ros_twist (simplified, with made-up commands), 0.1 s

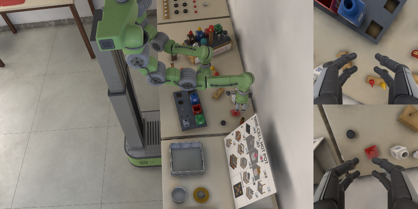R 620 -242 116, -1 -1 -100, 18 98 -1, 30, tips 18 -23 147, 18 23 147, -18 23 147, -18 -23 147. L 433 -16 111, -1 -1 -100, -61 80 0, 42, tips 18 29 147, 18 -29 147, -18 -29 147, -18 29 147. Base. Camera 268 -1223 1612, -8 57 -82, 99 -2 -11

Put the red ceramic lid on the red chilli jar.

right_twist: {linear: {x: 0.025, y: 0.071, z: -0.139}, angular: {x: 0.04, y: 0.01, z: 0.26}}
right_gripper: {position: 0.030}
right_thumb: {thumb_x: 0.000, thumb_y: 0.000, thumb_z: 0.000}
right_index: {index_x: 0.000, index_y: 0.000, index_z: 0.000}
right_middle: {middle_x: 0.000, middle_y: 0.000, middle_z: 0.000}
right_ring: {ring_x: 0.000, ring_y: 0.000, ring_z: 0.000}
left_twist: {linear: {x: 0.004, y: 0.005, z: -0.004}, angular: {x: 0.01, y: -0.03, z: 0.02}}
left_gripper: {position: 0.042}
left_thumb: {thumb_x: 0.000, thumb_y: 0.000, thumb_z: 0.000}
left_index: {index_x: 0.000, index_y: 0.000, index_z: 0.000}
left_middle: {middle_x: 0.000, middle_y: 0.000, middle_z: 0.000}
left_ring: {ring_x: 0.000, ring_y: 0.000, ring_z: 0.000}
cmd_vel: {linear: {x: 0.000, y: 0.000}, angular: {z: 0.00}}
